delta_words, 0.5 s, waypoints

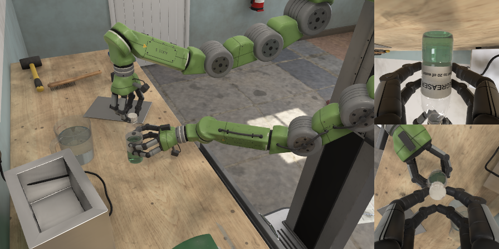R -178 591 845, 0 100 -1, -54 -1 -84, 24, tips 18 -18 147, 18 22 147, -18 6 142, -18 -6 142. L -163 703 833, -97 24 0, 0 0 -100, 48, tips 18 32 146, 18 -33 146, -18 -32 146, -18 33 146. Camera 1683, 1 60 80, 100 -2 0

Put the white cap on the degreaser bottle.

R right 17 down 3 away 6 tipaway 1 cw 62 close 15t500515494i500477491m500494497r500506497 L up 1 tipaway 0 close 15t500482495i500527492m500527492r500472491
